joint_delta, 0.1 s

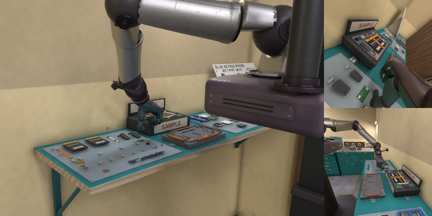R joints -50 82 -56 93 39 37 76, 541 -23 40, 0 0 -100, 13 -99 0, 28, tips 16 17 107, 17 77 108, 6 43 74, -10 41 66, -22 39 60. Torso joints 822. Base. Camera -255 677 355, 70 -68 -21, -69 -72 3

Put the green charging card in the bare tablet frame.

R486551474409501641642499t500500500i500501500m500500499r500500500l500499499 B500500500
